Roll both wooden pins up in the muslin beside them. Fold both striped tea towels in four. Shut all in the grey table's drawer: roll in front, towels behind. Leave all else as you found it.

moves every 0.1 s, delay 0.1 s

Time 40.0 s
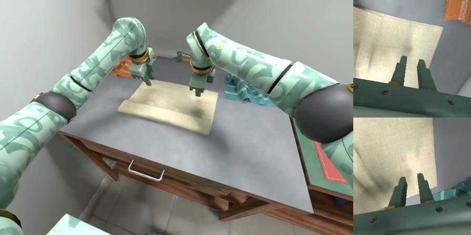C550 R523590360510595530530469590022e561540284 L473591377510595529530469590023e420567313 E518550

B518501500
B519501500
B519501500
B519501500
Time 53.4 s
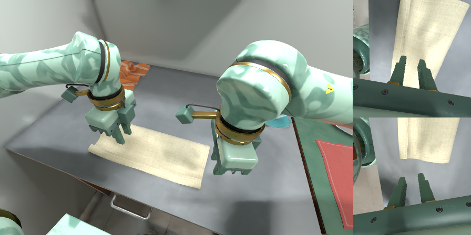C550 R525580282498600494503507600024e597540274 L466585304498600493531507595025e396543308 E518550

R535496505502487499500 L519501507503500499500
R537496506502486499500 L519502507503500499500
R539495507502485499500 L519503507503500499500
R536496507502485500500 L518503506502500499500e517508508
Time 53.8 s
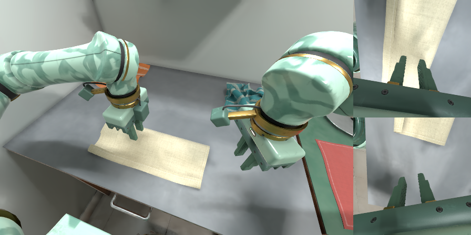C550 R541578284499600497484503599024e609536265 L474586308499600497531503595025e403544312 E518550

R532496507502487500500 L516503505502500499500
R524497505502490499500 L511503504
R517498503501493499500 L507502502
R508499501 L504501501
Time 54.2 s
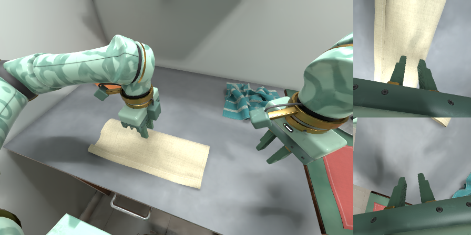C550 R554577287499600500466500594024e618533255 L480588310499600499531501595025e409546316 E518550

hold
hold
L499499499
hold
hold
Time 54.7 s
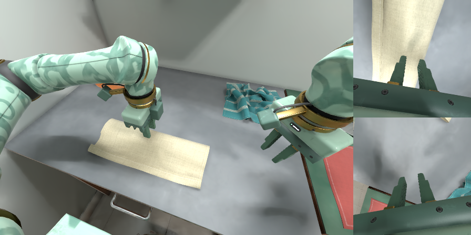C550 R556576288500600500463500593024e620532253 L481588310500600500531501595025e411546316 E518550

L500500499501500500540
L500501499501500500540
L499503498500500500540
L499505498500500500524
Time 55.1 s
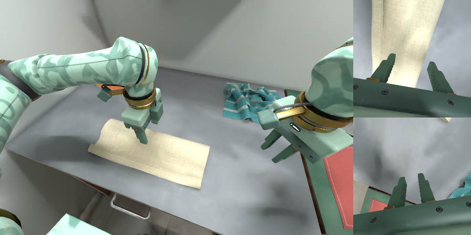C550 R556576288500600500463500593024e619532254 L481588310500600500531500595065e411547316 E518550

L499507499
L500510499
L500514500
L500518500
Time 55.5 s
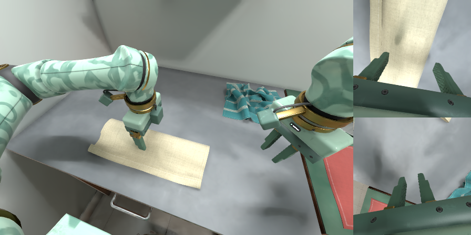C550 R556576288500600500463500593024e619532254 L481592310500600500531500595089e410549315 E518550

L500518500
L500517499
L500513499
L500509500
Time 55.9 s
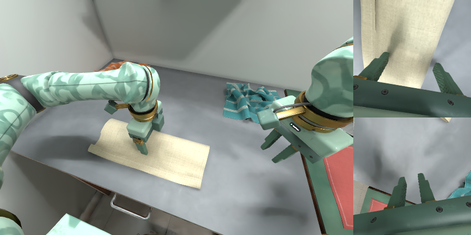C550 R556576288500600500463500593024e619532254 L481600310500600500531500595089e410554314 E518550

L500504500
hold
hold
hold
L500500499500500500494
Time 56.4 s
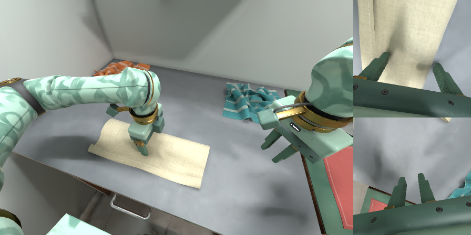C550 R556576288500600500463500593024e619532254 L481601310500600500531500595089e410556314 E518550

hold
hold
L500499500500500499494
hold
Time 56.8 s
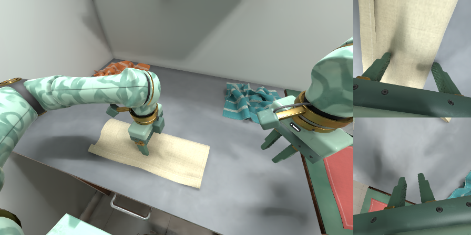C550 R556576288500600500463500593024e619532254 L481602310500600500531500595077e410556314 E518550

L499499500500500500494
hold
L500499499500500500494
L500500499
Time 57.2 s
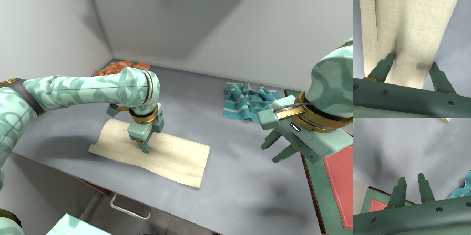C550 R556576288500600500463500593024e619532254 L481601310500600500531500595065e409556313 E518550

L500500499500500500494
hold
L500499500500500500494
hold
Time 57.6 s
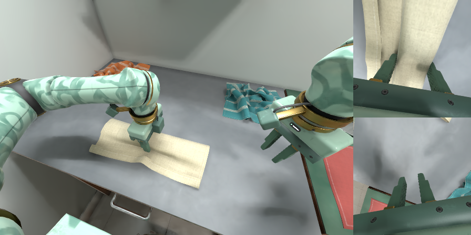C550 R556576288500600500463500593024e619532254 L481602310500600500531500595056e409556313 E518550

L500499499500500500494
hold
L500501499500500500494
hold
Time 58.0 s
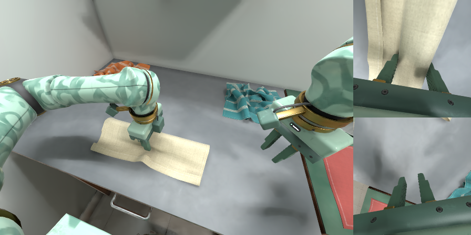C550 R556576288500600500463500593024e619532254 L481601310500600500531500595051e409556314 E518550

L500502500500500500494
hold
L500502500500500500494
hold
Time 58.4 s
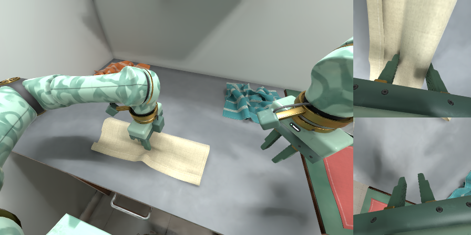C550 R556576288500600500463500593024e620532254 L481601310500600500531500595049e410556314 E518550

hold
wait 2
L499499500
L499495500
L499490501500500500504
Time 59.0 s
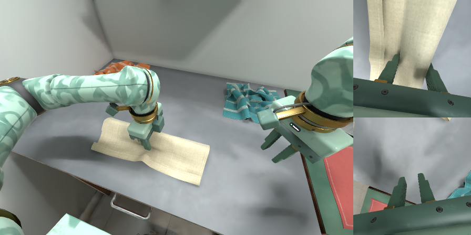C550 R556576288500600500463500593024e619532254 L481601310500600500531500595049e409556314 E518550

L500485501500500500504
L500482501500500500504
L499481501500500500504e501489503
L496481503500500500504
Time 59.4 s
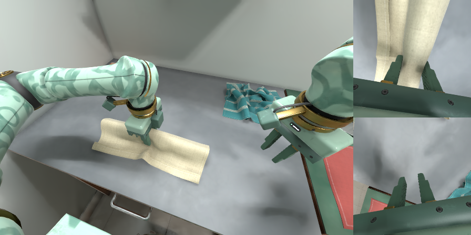C550 R556576288500600500463500593024e619532254 L481595310500600500531500595037e409551315 E518550

L494481505500500500504
L491479508
L488477511500500500504
L486477513
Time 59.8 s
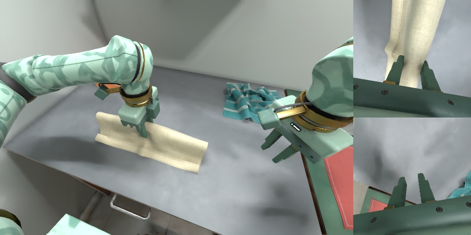C550 R556576288500600500463500593024e619532253 L479587312500600500531500595033e407546314 E518550

L486478514
L486480513
L487483512
L490487509
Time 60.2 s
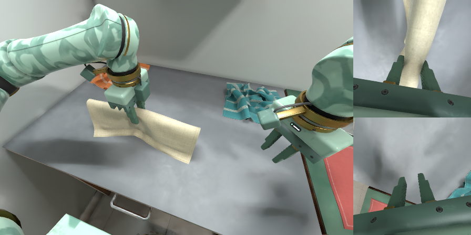C550 R556576288500600500463500593024e619532253 L473578318501600500531500595033e402540312 E518550

L494491506
L497495502
hold
hold
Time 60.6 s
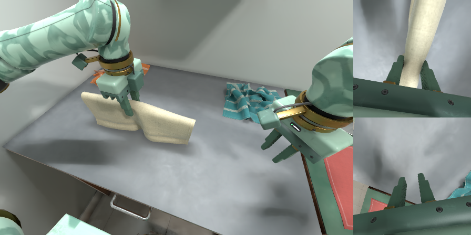C550 R556576288500600500463500593024e619532253 L470575321500600500531500595033e400538311 E518550

hold
hold
hold
hold
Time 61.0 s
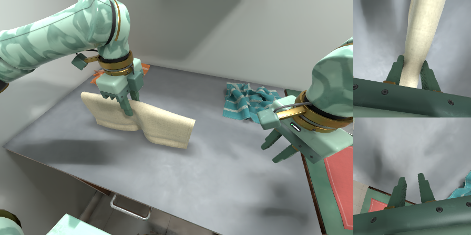C550 R556576288500600500463500593024e619532253 L470575321500600500531500595033e400538311 E518550

hold
hold
hold
hold
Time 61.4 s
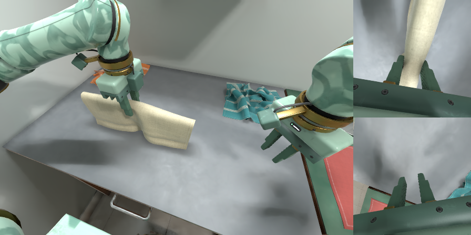C550 R556576288500600500463500593024e619532253 L470575321500600500531500595033e400538311 E518550

hold
hold
hold
hold
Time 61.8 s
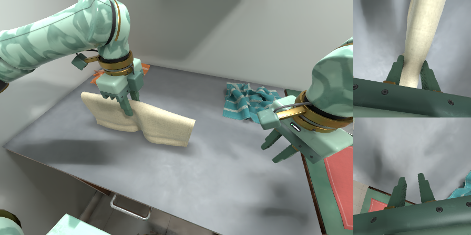C550 R556576288500600500463500593024e619532253 L470575321500600500531500595033e400538311 E518550

hold
hold
L492499503
L484499507
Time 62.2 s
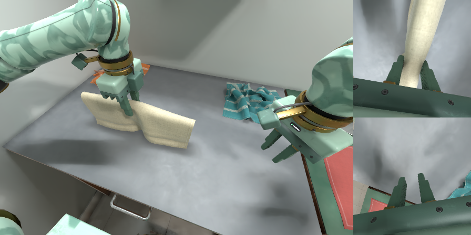C550 R556576288500600500463500593024e619532253 L470575321500600500531500595033e400538311 E518550

L472499512
L463500516
L456500519
L454500519
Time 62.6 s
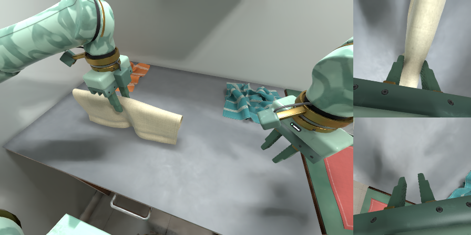C550 R556576288500600500463500593024e619532253 L459575326500600500531500595033e392539305 E518550

L457499517
L462500514
L469501510
L474502507
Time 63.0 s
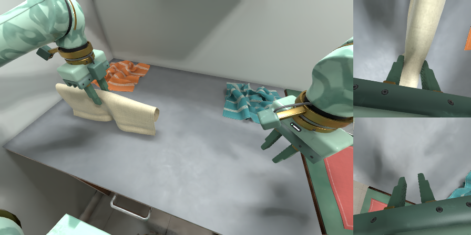C550 R556576288500600500463500593024e620532253 L442575333500600500531500595033e382539296 E518550

L477502505499500501500
L478504503
L480505501498500501500
L482506499498499501500
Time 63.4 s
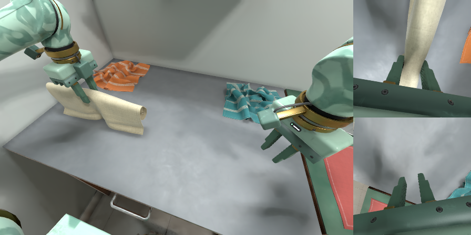C550 R556576288500600500463500593024e620532253 L431577336500600499531501595033e378539291 E518550

L485506497498500501500
L488507495498500501500
L492507493497500501500
L494508490495500501500
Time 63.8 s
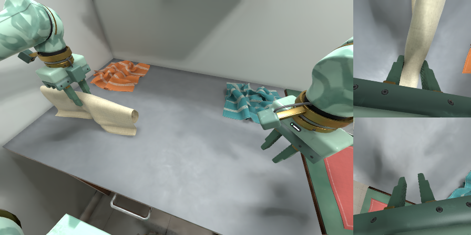C550 R556576288500600500463500593024e620532253 L425580335498600496531505595033e376539287 E518550

L494509487494500502500
L493510484493500502500
L493510482492500502500
L493510482492500503500
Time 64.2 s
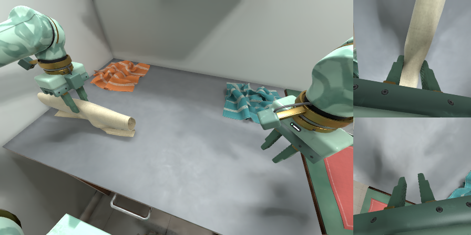C550 R556576288500600500463500593024e620532253 L422584330496599488531513594033e375539285 E518550

L493510483492500503500
L494509484492500503500
L495508485493500502500
L496507486493500502500
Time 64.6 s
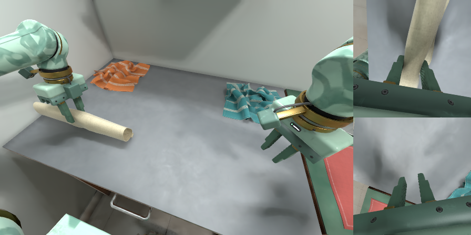C550 R556576288500600500463500593024e620532253 L419589323492597477530525592033e374540283 E518550

L496507487493500503500
L496507487492500503500
L496507487492500503500
L496505488493500502500
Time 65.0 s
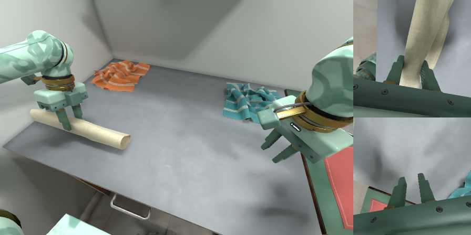C550 R556576288500600500463500593024e619532253 L417592318489594467529535589032e374540283 E518550

L496505489494500502500
L497504490494500502500
L498503493495500501500
L499502496497500501500
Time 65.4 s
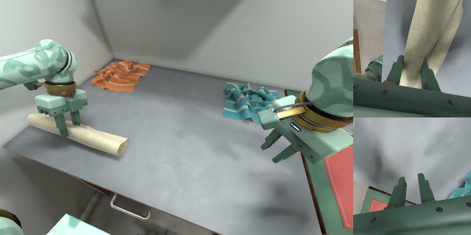C550 R556576288500600500463500593024e619532254 L416594313486590458528544585032e374541284 E518550

L499502497
hold
hold
hold
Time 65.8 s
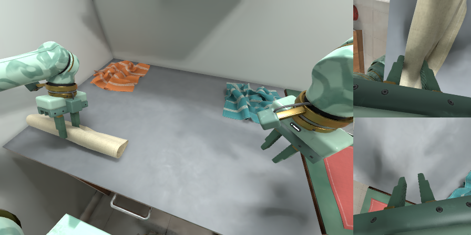C550 R556576288500600500463500593024e619532254 L416595312485588455527547584032e374541284 E518550

L500501499500500500514
L500501500
hold
L500499501
hold
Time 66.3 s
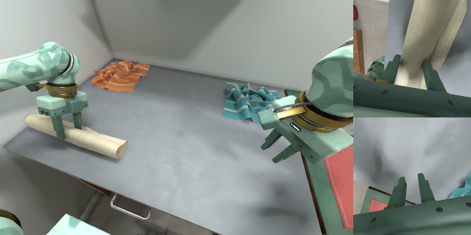C550 R556576288500600500463500593024e620532253 L416595312485588455527547584046e374541284 E518550

hold
hold
L500499499
hold
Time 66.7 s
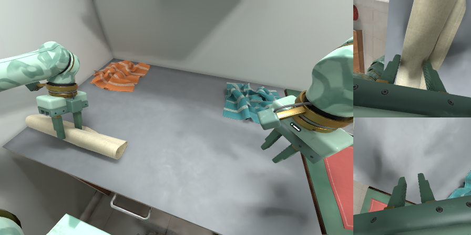C550 R556576288500600500463500593024e620532253 L416595313485588455527547584046e374541284 E518550

L500499500500500500506
L500497501501500499500
L501494501
L501490502502500499500
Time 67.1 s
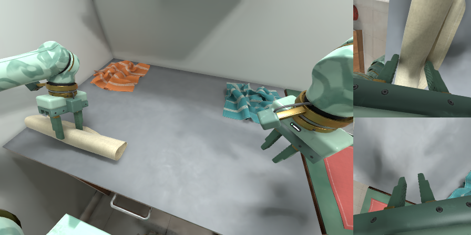C550 R556576288500600500463500593024e619532253 L416594313486588456527547584052e374541284 E518550

L501488504503500499500
L501487505504500499500
L503486506505500499500
L505486509506499499500
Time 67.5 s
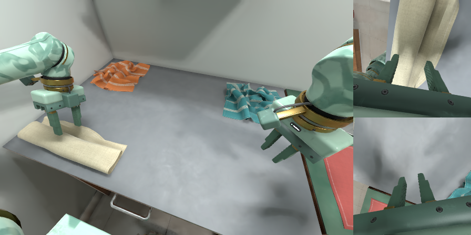C550 R556576288500600500463500593024e620532253 L416590314487590459528543586052e374540284 E518550

L507486513507498498500
L510486517509497498500
L512485520510496498500
L513486521511495498500
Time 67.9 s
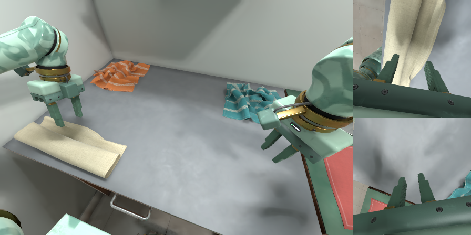C550 R556576288500600500463500593024e620532253 L419584320490594469527533591052e375539285 E518550

L513488519510495498500
L510490515508496498500
L507493510505498499500
L503497505503499500500
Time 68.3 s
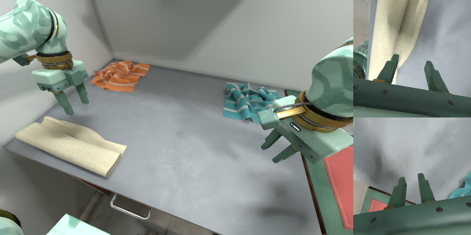C550 R556576288500600500463500593024e619532253 L424579328494598481521520596052e377539288 E518550

L501499501
hold
hold
L497501493500501498460
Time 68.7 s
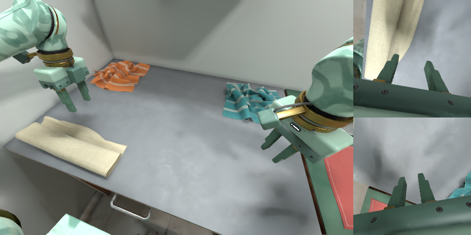C550 R556576288500600500463500593024e620532254 L425578329494599484520517596052e377539289 E518550

L495502486501502497500
L491503475502503495500
L488505467502504493500
L486506462503504491500
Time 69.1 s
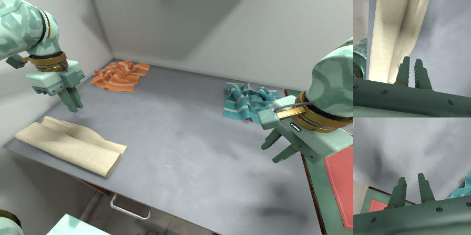C550 R556576288500600500463500593024e620532253 L423579324498599485524515596012e373538282 E518550

L486507460503504491500
L488507463502503492500
L490507468502502494500
L492508475502501495500
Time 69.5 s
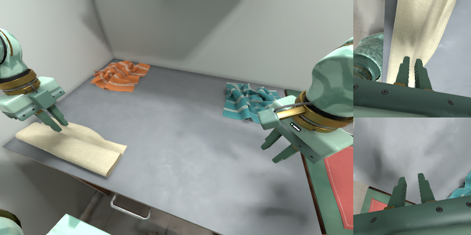C550 R556576288500600500463500593024e620532254 L417582309508599490530507595012e365530260 E518550

L494508479502500496500
L495509482501500497500
L495509484501500498500
L496509486501500498500
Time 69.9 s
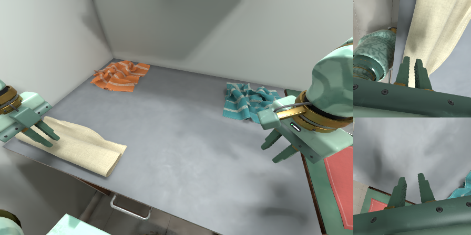C550 R556576288500600500463500593024e620532254 L415586300514599493531503595012e364527245 E518550

L496509488501499498500
L498509490
L498508493501500499500
L499508497
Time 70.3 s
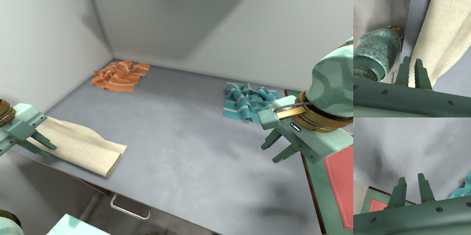C550 R556576288500600500463500593024e620532254 L413590295516598494531501595012e364527238 E518550

L499508498500500500500
L500507499e499505501
L500506499
L500505500
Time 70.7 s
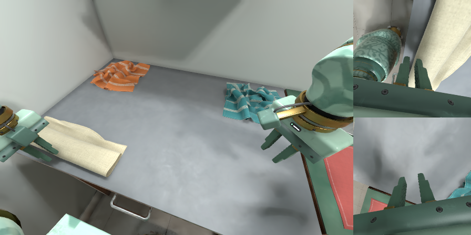C550 R556576288500600500463500593024e619532253 L413593294517598494531500595012e364528236 E518550

L500504500
hold
hold
hold
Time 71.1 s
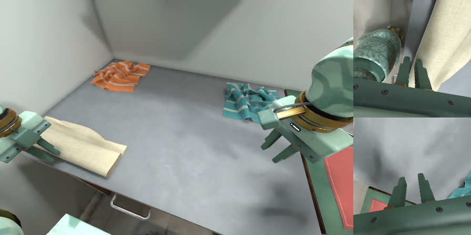C550 R556576288500600500463500593024e619532254 L413595294517598495531500595012e364529237 E518550

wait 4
L501501502
L502501505
L503500508
L503500511
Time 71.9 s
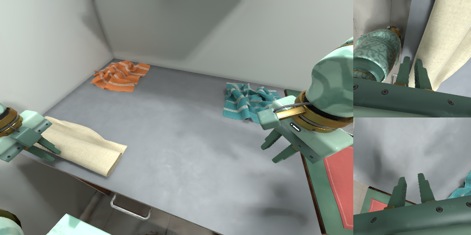C550 R556576288500600500463500593024e619532254 L413595295517598495531500595012e364529238 E518550

L503500512
L504501513
L504501514
L505500515
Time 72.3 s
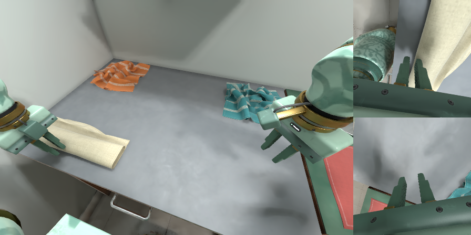C550 R556576288500600500463500593024e619532254 L415595299517598494531500595012e364529244 E518550

L505500516
L505501516
L504501514
L504500512
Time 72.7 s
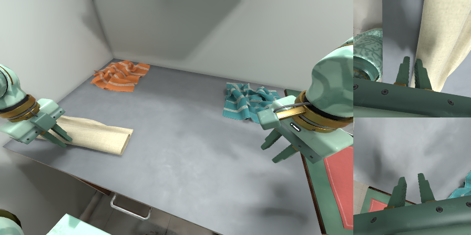C550 R556576288500600500463500593024e619532254 L417595306517598494531500595012e364531252 E518550

L503500509
L502501506
hold
L500500501
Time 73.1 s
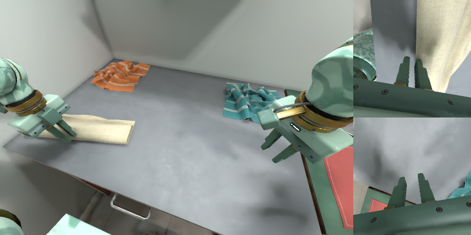C550 R556576288500600500463500593024e619532254 L418595309517598494531500595012e364531256 E518550

hold
hold
hold
L500499500500499501500
